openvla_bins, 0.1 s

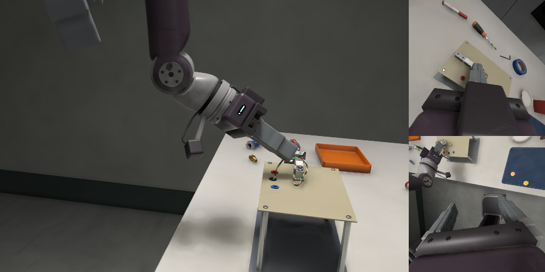R -108 -110 404, 21 79 57, 16 54 -82, 94. L 133 24 741, 82 56 14, 21 -5 -98, 0. Camera 351, 5 -96 -26

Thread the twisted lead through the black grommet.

128 128 128 128 128 128 255 125 129 124 138 134 119 0
